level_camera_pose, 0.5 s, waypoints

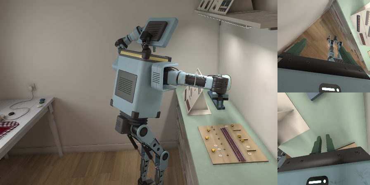R 540 794 1507, -1 100 0, 95 1 -33, 16. L 68 421 2079, 0 100 1, 59 1 -81, 110. Base. Camera 1670, -4 37 93, 100 10 0
R635698627499600500595501467016 L517605770500600501559501419110 B500500500

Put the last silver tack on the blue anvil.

L517605770500600501559500419110 B486490406
